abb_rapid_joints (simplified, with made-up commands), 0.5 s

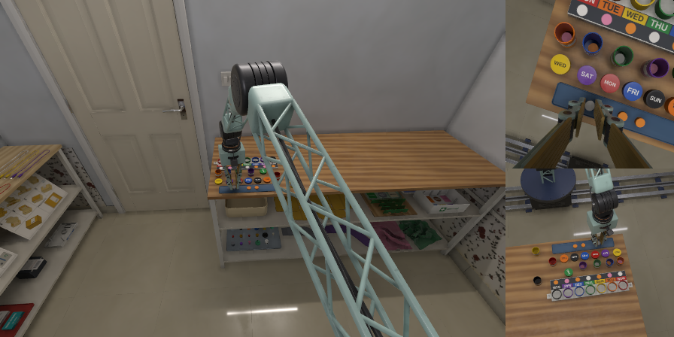R joints -15 66 69 0 45 4, 975 248 38, 0 0 -100, 20 -98 0, 21. Torso joints 208. Camera 66 205 870, 78 -5 -62, -6 -100 0
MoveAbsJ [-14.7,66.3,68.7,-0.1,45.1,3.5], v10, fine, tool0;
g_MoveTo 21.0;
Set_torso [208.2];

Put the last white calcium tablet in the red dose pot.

MoveAbsJ [-8.5,65.4,66.9,0.0,47.9,-2.8], v300, fine, tool0;
g_MoveTo 17.3;
